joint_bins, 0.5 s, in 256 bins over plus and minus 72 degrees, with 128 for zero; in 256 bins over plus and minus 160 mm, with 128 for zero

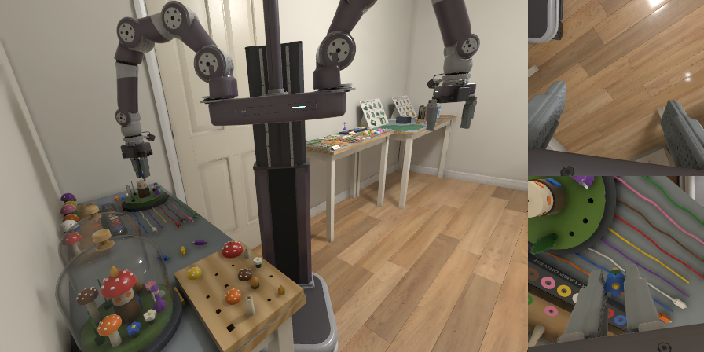R joints 95 34 49 80 0 16 -94, 26 -546 942, 0 0 -100, 3 100 0, 21. L joints 89 25 28 103 0 24 -89, 67 546 1057, 0 0 -100, 0 100 0, 94. Torso joints 878. Base. Camera 879 25 1199, -94 -10 -32, -8 99 -8

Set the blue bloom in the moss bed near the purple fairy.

136 153 119 106 128 134 121 49 128 128 128 128 128 128 128 255 128 128 128 128
